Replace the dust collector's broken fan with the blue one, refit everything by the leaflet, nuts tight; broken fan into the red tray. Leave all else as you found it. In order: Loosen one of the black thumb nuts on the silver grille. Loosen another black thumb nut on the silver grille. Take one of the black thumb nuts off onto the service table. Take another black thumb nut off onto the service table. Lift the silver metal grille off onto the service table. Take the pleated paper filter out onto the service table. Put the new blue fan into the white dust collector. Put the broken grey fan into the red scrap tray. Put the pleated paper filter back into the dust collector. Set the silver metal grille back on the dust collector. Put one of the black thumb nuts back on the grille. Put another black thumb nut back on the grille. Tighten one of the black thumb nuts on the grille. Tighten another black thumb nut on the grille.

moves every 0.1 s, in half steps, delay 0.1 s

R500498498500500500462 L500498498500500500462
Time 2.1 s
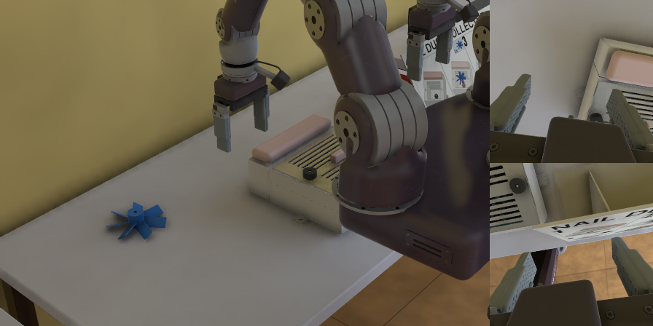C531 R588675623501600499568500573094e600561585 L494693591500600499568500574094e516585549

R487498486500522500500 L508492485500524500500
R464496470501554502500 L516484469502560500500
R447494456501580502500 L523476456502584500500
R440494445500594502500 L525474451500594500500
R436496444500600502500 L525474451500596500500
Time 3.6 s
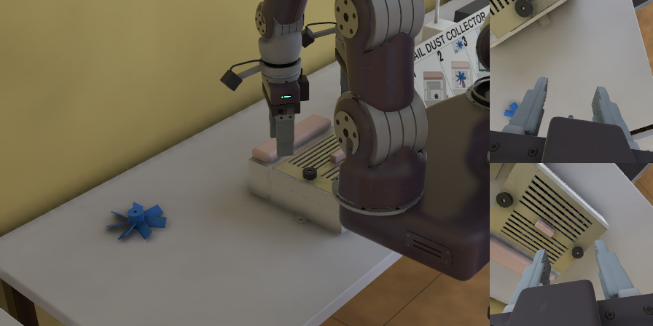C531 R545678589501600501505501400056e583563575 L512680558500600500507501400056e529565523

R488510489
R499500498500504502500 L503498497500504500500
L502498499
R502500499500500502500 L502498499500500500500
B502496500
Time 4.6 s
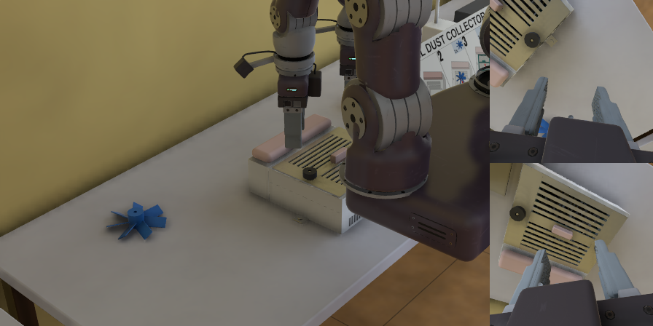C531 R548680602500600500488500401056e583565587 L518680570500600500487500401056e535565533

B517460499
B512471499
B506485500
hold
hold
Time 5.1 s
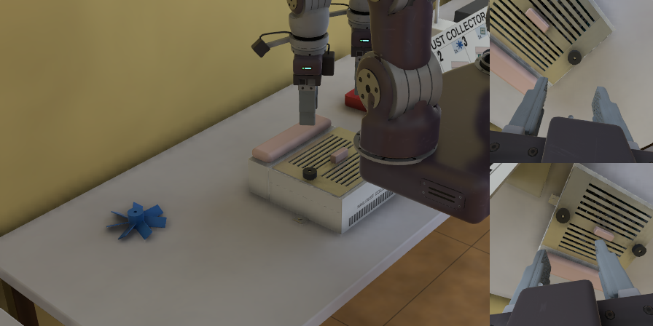C531 R554680619500600500488500401056e590565605 L525680588500600500487500401056e542565552

hold
hold
hold
hold
hold
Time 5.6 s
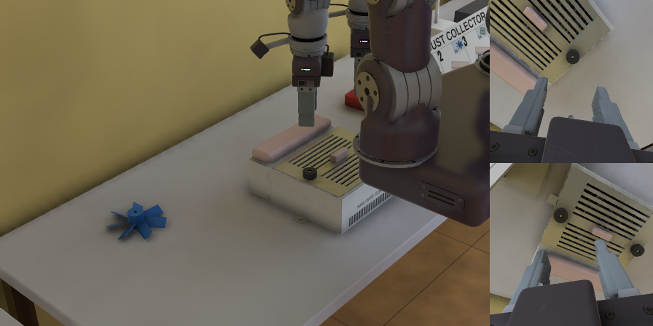C531 R554680618500600500488500401056e590565605 L524680587500600500487500401056e542565552

L501498496
hold
hold
R502504500 L502504500
R502518500e500518500 L502518500e500518502
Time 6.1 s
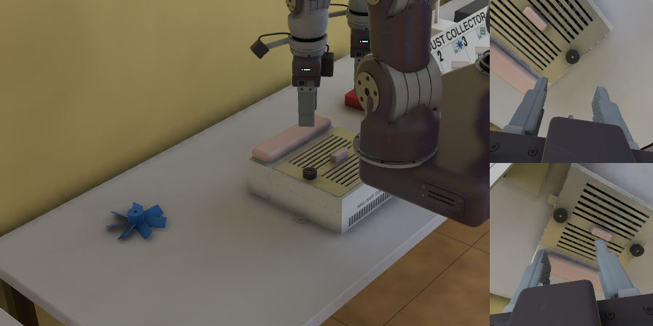C531 R554680618500600500488500401056e590565605 L524680587500600500487500401056e542565552

R500534498e500536500 L500534498e500536500
R500546498e498544501 L500546498e500544502
R500548498e493544502 L500548498e497546505
R502544499e498542501 L500544500e499542504
R502538499e502540500 L502538500e500540500
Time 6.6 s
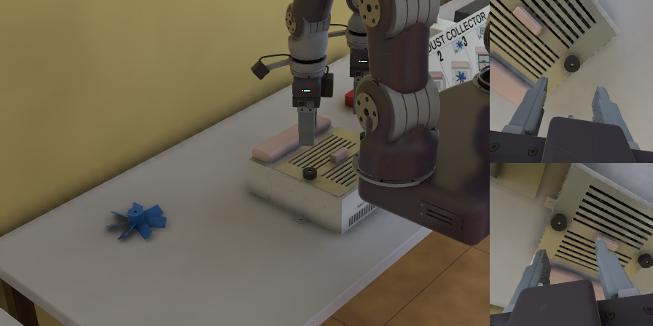C531 R554691618500600500488500401056e588574606 L524692587500600500487500401056e541574553

R500538500e502540500 L502538499e500540498
R502540499e500542500 L502540499e500542498
R502534499e507538498 L500532498e503538495
R500518500e511526497 L500518498e505526489
hold
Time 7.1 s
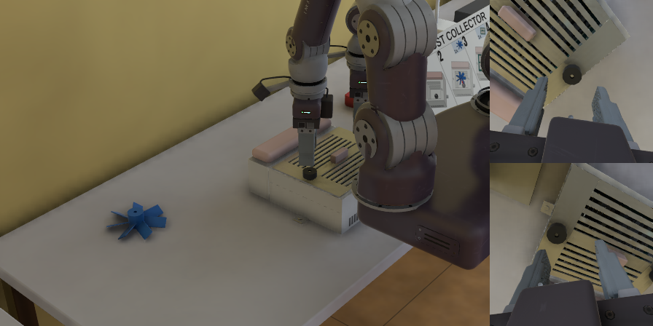C531 R554702618500600500488500401056e589585606 L524702587500600500487500401056e541585553

hold
hold
hold
hold
R512510509500500500488 L504514499500484500488
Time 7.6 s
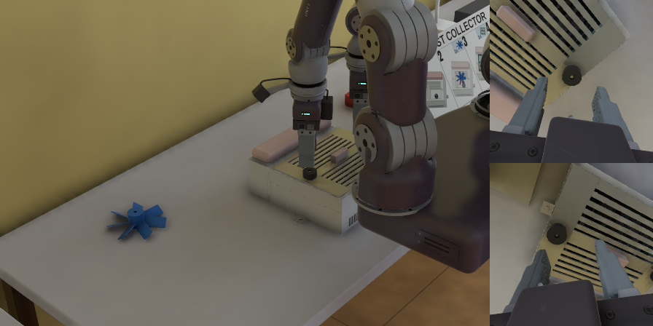C531 R554702618500600500488500401056e590587605 L524702587500600500487500401056e542586552

R524520518 L507532498500472500500
R524530518 L506538500500476500500
R517536513 L504536501500486500500
R509532506 L502530499500494500500
R504524501 L500520498
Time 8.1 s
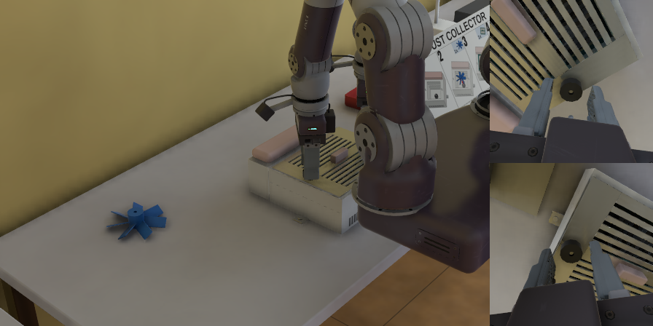C531 R558709622500600500488500401044e587589609 L525711587500600499504499400044e539590558

R502512499 L500508498
R500502498500500500460 L500502498500500500460
R500498498500500500460 L502500499500500500460
R500498498500500500460 L502498499500500500471
R502498500502500500490
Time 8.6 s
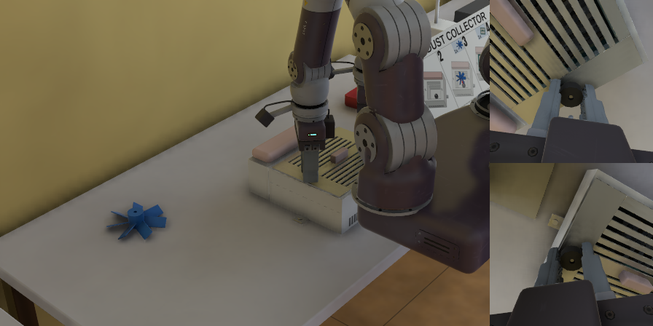C531 R558712622500600500488500401026e584591610 L525713587500600500504500400027e538592560

R502498500502492500490 L502498499500492500500
R500498500500452500490 L502498499500452500500
R500498500502410500500 L502498499500410500500
R500498500502392500500 L502498499500390500500
R500498500502388500500 L502498499500386500500
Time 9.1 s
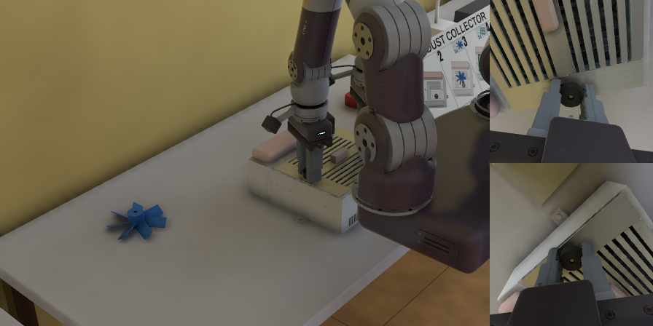C531 R558712622500600500534500406026e584591610 L525713586500600499549499413027e538592560

R500498500502386500500 L502498499500386500500
R502498499502386500500 L502498500500386500500
R502498499502388500500 L502498500500388500500
R502498499501388502500 L502498500502388500500
R502498499500386500500 L502498500502386500500
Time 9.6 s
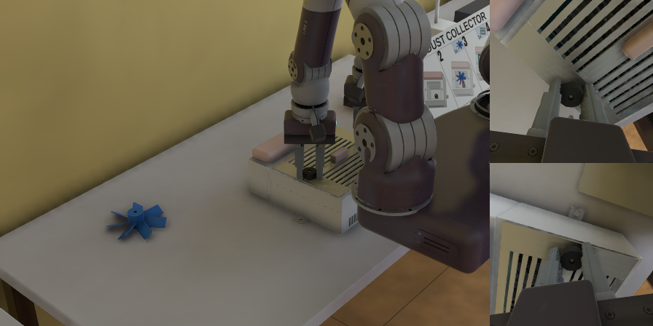C531 R558712622500600500599500486026e584591610 L525713586500600499600500502027e538592560

R502498499502388500500 L502498500502388500500
R502498499502388500500 L502498500502388500500
R504498499500388500500 L500498500502388500500
R504498499500388500500 L500498500502388500500
R504498499502394500500 L500498500502396500500
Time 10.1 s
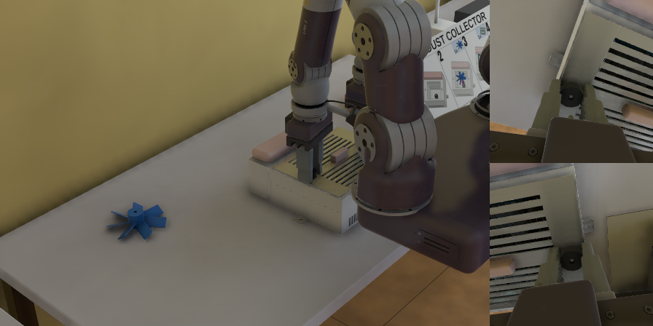C531 R558712622500600500559500581026e584591610 L525712586500600499545501589027e538592560

R504498499502436500500 L500498498502436500500
R506498500500478498500 L500498498502478500500
hold
hold
R506498500500502498510 L500498498502500500510
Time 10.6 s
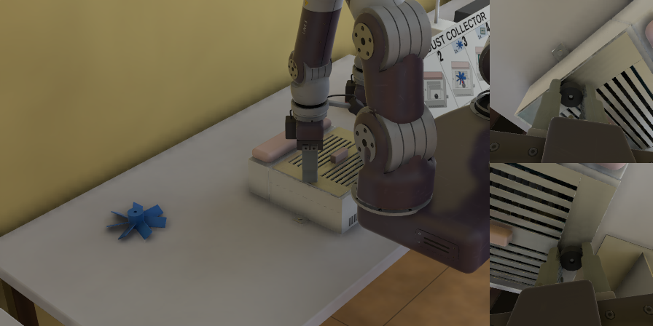C531 R558711622499600500523501597026e585591610 L525712587500600499506501600027e538592560

L500498498502500500509
hold
hold
R500500500500508500500 L502500500500508500500
R500500500500548500500 L502500500500548500500
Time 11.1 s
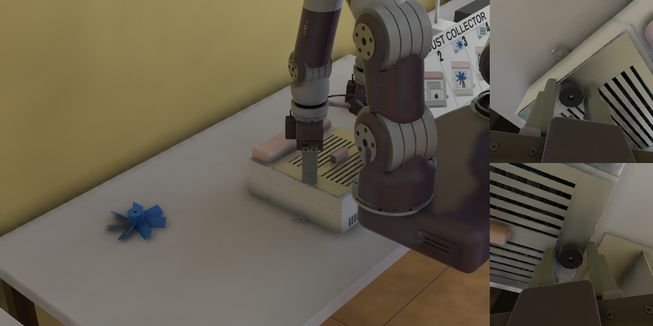C531 R558711622500600500524500597036e585591610 L525712586500600500507500600036e538592560

R500498498500590500500 L500498498500592500500
R500498498500608500500 L500498498500610502500
R502498499500612500500 L502498499500612502500
R502498499498614500500 L502498499500612500500
R500500498498614501500 L500498498500612500500
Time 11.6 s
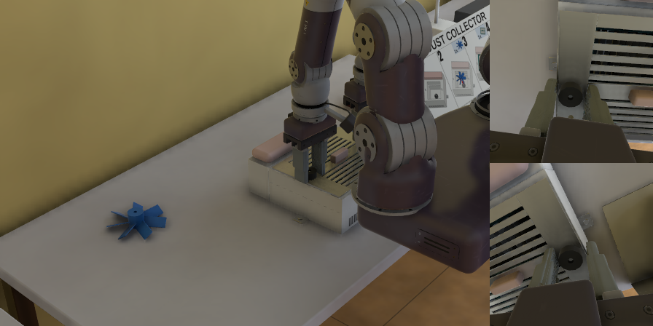C531 R558711622500600500591500542036e585591610 L525712587500600500582500557036e538592560

R500500498500612500500 L500500498500612502500
R502498499500612500500 L500500500500612502500
R500498498500612502500 L502498499500612500500
R500498500500612502500 L502498499500614500500
R502498500498614500500 L500498498500614502500
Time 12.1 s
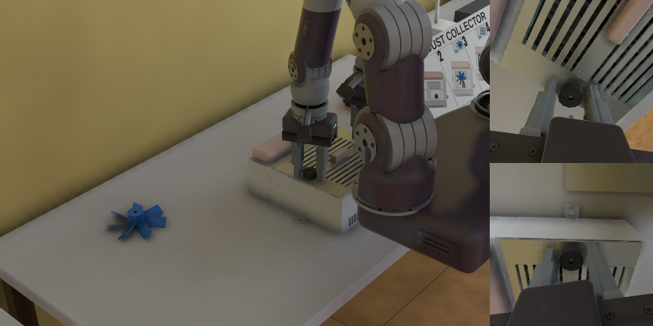C531 R558712622500600500580500440036e585591610 L525712587501600500589500454036e538592559

R502498499498614500500 L500500498500612502500
R500500498500612500500 L502500500500612502500
R500500498500604500464 L500498500500604500464
R500498498500564500500 L500498498500566500500
hold
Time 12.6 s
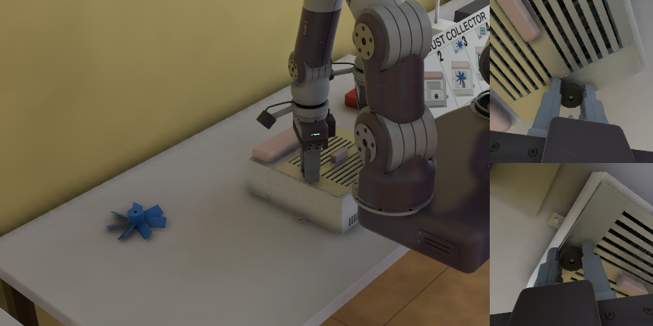C531 R558712622500600500491500400027e584591610 L525713587501600500509500400026e538592560

R500498500500502500500
R500498500500492500500 L500498498500492500500
R500498500502452500500 L500498498500452500500
R500498500502408500500 L500498498500408500500
R500498500502390500500 L500498498500390500500
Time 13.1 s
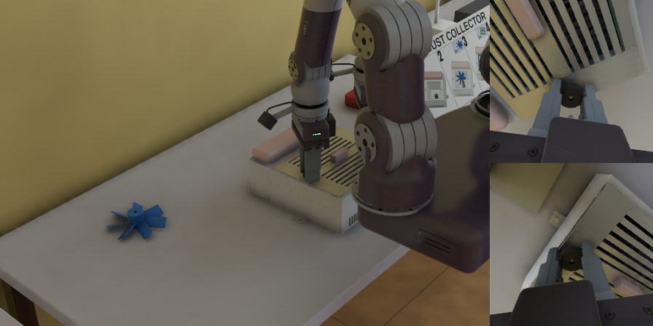C531 R558712622500600500513500401027e584591610 L525713587500600499529499404026e538592560

R500498500502388500500 L500498498500388500500
R500498500502388500500 L500498498502388500500
R502498499502386500500 L500498498502386500500
R502498499501388502500 L500498498500388500500
R502498499501388502500 L500498498500388500500
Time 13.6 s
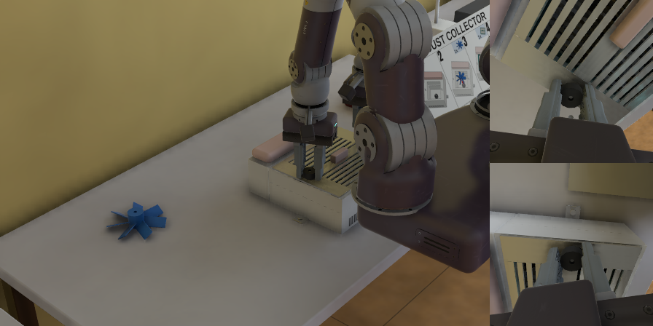C531 R558712622501600499594499465027e584592610 L525712587500600500598500481026e538592560

R502498499501388502500 L500498498500386500500
R502498499501386502500 L502498499502386500500
R502498499501386502500 L502498499502388500500
R504498499501386502500 L502498499500388498500
R504498499502386500500 L502498499500386498500
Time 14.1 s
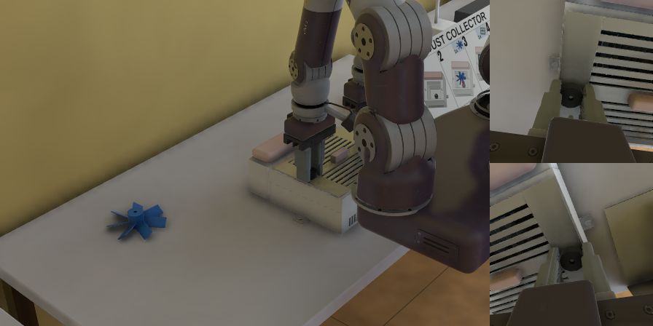C531 R558712622500600500575500566027e585592610 L525712587500600500563500578026e539592559

R504498499502396500500 L502498499500394500500
R504498499502436500500 L502498499500436500500
L502498499500478500500
hold
hold
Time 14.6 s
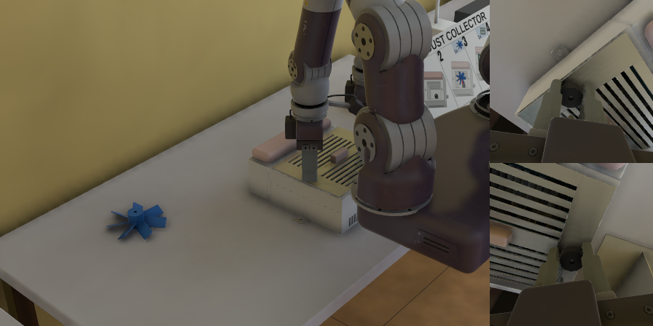C531 R558712622500600500523500597027e585592610 L525712587500600499507501600025e539592559

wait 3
L505496497
hold
hold
R506498500502500500510 L505496497500500500511
R506498500502500500509
hold
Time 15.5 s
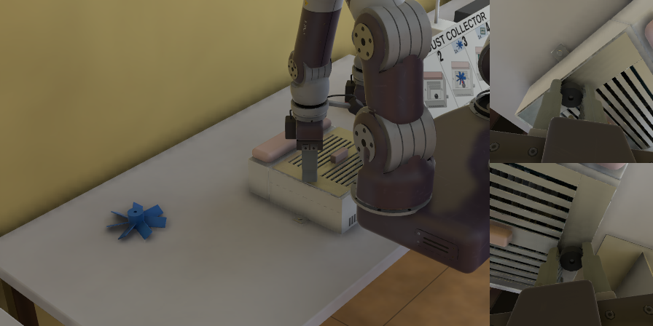C531 R558712622500600500523500597037e585591610 L525712586500600499507501600036e539592559

hold
R500498500500526498500 L500500500500526500500
R500498500498572500500 L500500500500572500500
R500500498498604500500 L500498500500602500500
R500500498500612500500 L500498498500610500500
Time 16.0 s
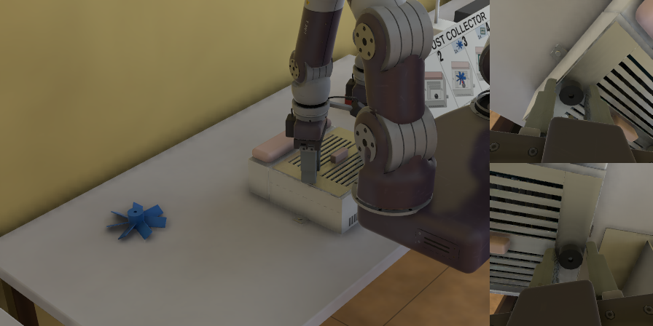C531 R558711622500600500547500588036e585591610 L526712586500600499532500595036e539592559

R500498498500612500500 L500498498500612500500
R502498499500614502500 L502498499500614502500
R502498500500614502500 L502498500500614502500
R502498499498612500500 L500498498500612500500
R500498498498612500500 L500500498500612500500
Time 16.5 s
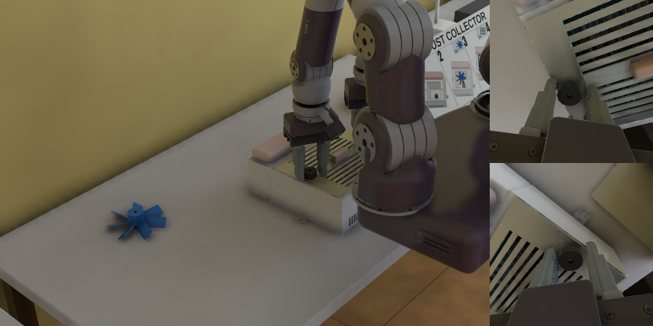C531 R558711622500600500600500500036e585591610 L526712586500600499599500517036e539592559

R500498498500612500500 L500500498500612500500
R500500498500614500500 L502498499500614500500
R500500498500612502500 L502498500500612502500
R502498500500612502500 L500498500500612502500
R502498500500612500500 L500498498500612500500
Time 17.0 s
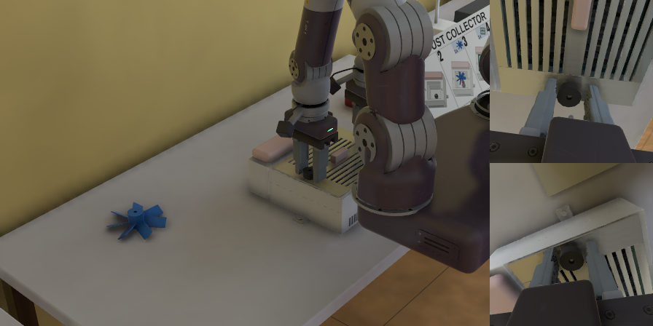C531 R558712622500600500547500412036e585592610 L526712586500600499561500421036e539592559

R500498498500586500464 L500498498500588500464
R500498498500540500500 L500500498500542500500
R502498499500510500500
hold
R502498500500474500500 L502500499500472500500
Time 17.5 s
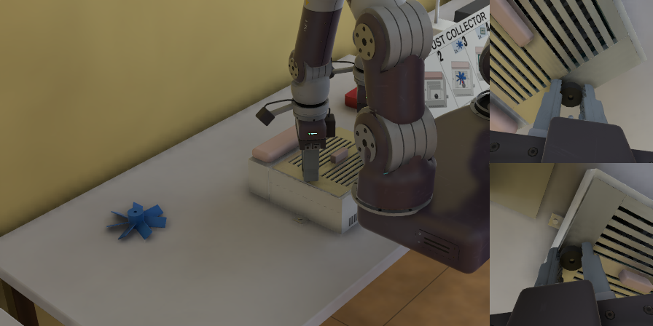C531 R558711622500600500487500401027e585591610 L525712587500600500504500400025e539592559

R502498500500428500500 L502500499500426500500
R502498500500396500500 L503500497500396500500
R502498500502386500500 L503500497500388500500
R502498500502384500500 L503500497500386500500
R502498500502384500500 L503500497502388500500
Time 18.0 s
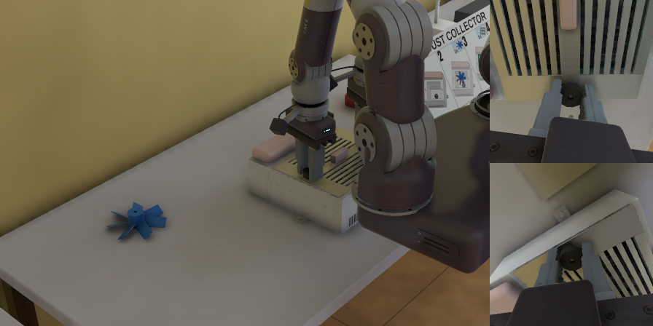C531 R558711622500600500552500415027e585591610 L525712587500600499567500425025e539592559

R502498499502384500500 L503500497502388500500
R502498499502386500500 L503500497500386500500
R502498499502386500500 L503500497500386498500
R502498499502386500500e496498501 L505500497500388498500
R502498499501386502500 L505500497500386498500
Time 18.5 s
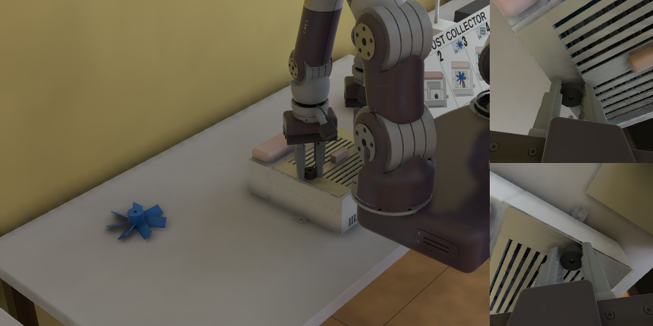C531 R558711622501600499600499507027e585592610 L525712587500600500597500523025e539592559

R504498499501386502500 L505500497500386498500
R504498499501386502500 L505500497500386498500
R504498499502386500500 L505500497502386499500
R504498499502412500500 L505500497502412499500
R504498499502458500500 L505500497502458499500
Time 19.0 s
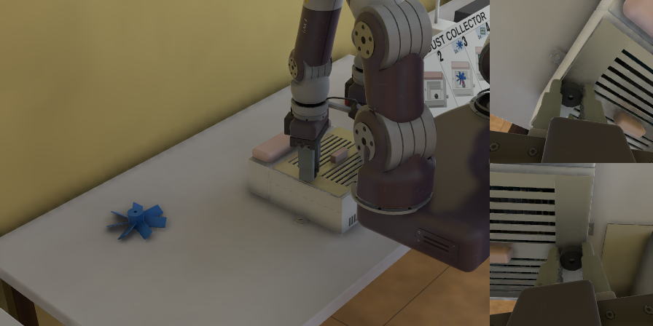C531 R558711622500600500533500594027e585591610 L525712587500600499517501599025e539592559

hold
hold
R504498499500500500510 L507500498500500500511
hold
hold
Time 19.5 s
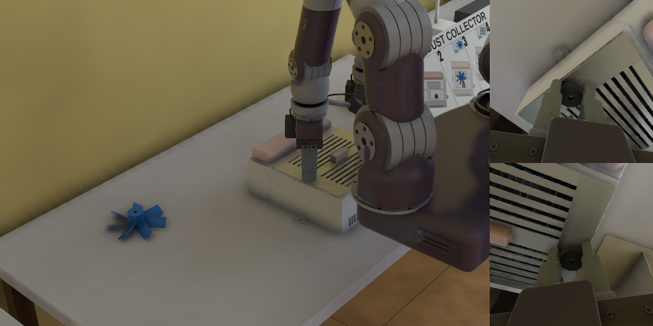C531 R558711622500600500523500597036e585591610 L525712586500600499506501600036e539592560

hold
R500500500500508500500 L498498500502508500500
R500500500500548500500 L498498500500548500500
R502498499500590500500 L500498500500590500500
R502498499500610500500 L502498500500610500500
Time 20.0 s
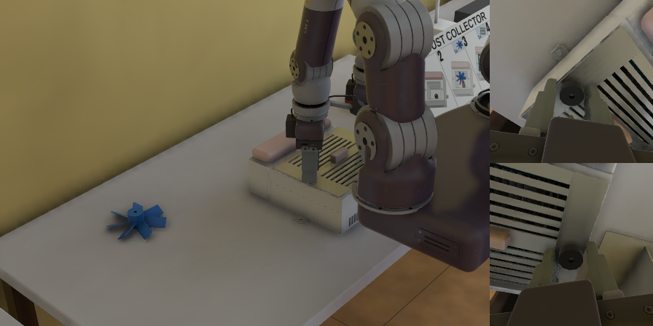C531 R558711622500600500538500592036e585591610 L525712586500600499522501598036e539592559

R500498498498612500500 L502498499500614500500
R500500498498614500500 L502500499500614500500
R502500500500614500500 L500500498500612500500
R502498500500612502500 L500498498500612502500
R500498498500612502500 L500498498500612502500
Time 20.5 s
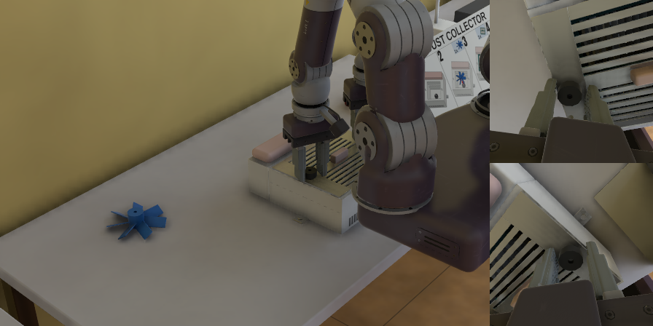C531 R558711622500600500599500511036e585591610 L526712586501600500596500527036e538592559

R500498498500614500500 L502498499500614500500
R500498498498614500500 L502498500500614500500
R500498498498612501500 L500500500500612502500
R502500499500612500500 L500500498500612502500
R502500499500612500500 L502498499500612500500
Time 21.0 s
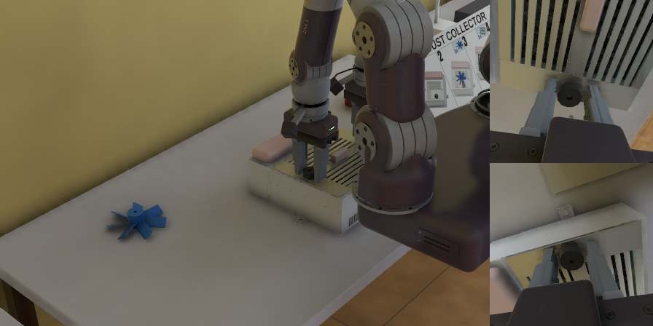C531 R558711622500600500547500412036e585591610 L525712586500600500561500421036e539592559

R500498498500604500464 L500498498500604500464
R500498500500564500500 L500498498500564500500
R500498500500522500500 L500498498500522500500
hold
R500498500500490500500 L500498498500490500500
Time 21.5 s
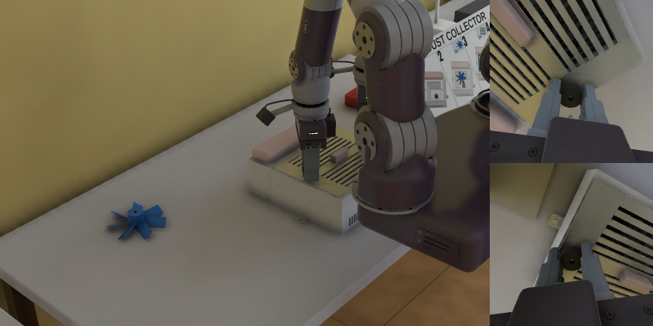C531 R558711622500600500487500401025e585591610 L525712587500600500504500400027e539592559

R500498500502450500500 L500498498500450500500
R500498500502408500500 L500498498500410500500
R500498500502390500500 L501498496500392500500
R500498500502386500500 L503498497500386500500
R502498500502388500500 L503498497500386500500
